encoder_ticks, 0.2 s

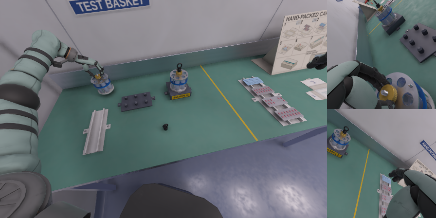R joints 154 94 -92 136 -108 103 -139, 377 -199 324, 0 0 -100, 100 0 0, 81, tips 13 -31 89, 18 110 90, 3 110 91. L joints 71 74 -36 41 143 -104 -38, 595 515 122, 0 0 -100, -60 80 0, 22, tips 11 -21 104, 22 -56 106, 6 -56 106. Torso joints 160. Base. Camera 198 23 464, 57 19 -80, 24 -97 -6
3795,3120,1003,3601,819,3219,469,81,13,-31,89,18,110,90,3,110,91,2856,2886,1634,2510,3673,862,1616,22,11,-21,104,22,-56,106,6,-56,106,160,0,0,2048

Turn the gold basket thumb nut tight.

3795,3120,1003,3602,819,3219,469,81,12,-31,89,18,111,90,3,110,90,2863,2887,1633,2508,3674,855,1623,7,16,-50,93,18,-40,100,5,-43,100,160,0,0,2048
